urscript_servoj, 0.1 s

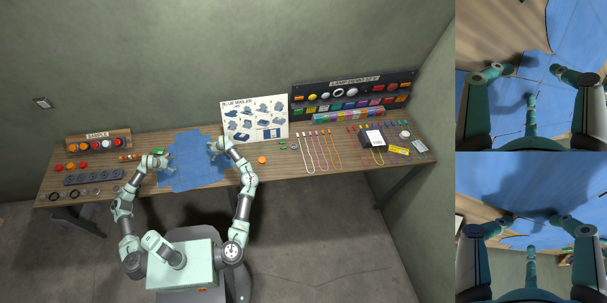R joints 86 24 -78 53 -110 80 79, 726 -140 877, 33 40 -86, -31 90 30, 69, tips 0 -42 146, 37 21 147, -37 21 147. L joints 74 28 -57 80 -145 98 -11, 676 145 876, 41 -27 -87, 81 -34 48, 68, tips 0 43 147, 36 -19 146, -37 -21 147. Torso joints 246. Base. Camera -188 -295 2238, 55 4 -83, -9 -99 -10
servoj([1.5088, 0.4164, -1.3604, 0.9195, -1.9119, 1.3942, 1.3743]) # right
rq_move(131) # right
set_thumb([0.000, -0.042, 0.146]) # right
set_index([0.037, 0.021, 0.147]) # right
set_middle([-0.037, 0.021, 0.147]) # right
servoj([1.2891, 0.4967, -0.9963, 1.3884, -2.5248, 1.7170, -0.2007]) # left
rq_move(132) # left
set_thumb([0.000, 0.043, 0.147]) # left
set_index([0.036, -0.019, 0.146]) # left
set_middle([-0.037, -0.021, 0.147]) # left
set_torso([0.246])
set_base([0.000, 0.000, 0.0000])

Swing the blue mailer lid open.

servoj([1.5031, 0.4270, -1.3603, 0.9545, -1.9149, 1.3952, 1.4045]) # right
rq_move(126) # right
set_thumb([0.000, -0.045, 0.147]) # right
set_middle([-0.037, 0.022, 0.147]) # right
servoj([1.2864, 0.4930, -0.9967, 1.4034, -2.5266, 1.7218, -0.1856]) # left
rq_move(129) # left
set_index([0.038, -0.023, 0.147]) # left
set_middle([-0.037, -0.022, 0.147]) # left
set_base([0.000, 0.000, -0.0003])
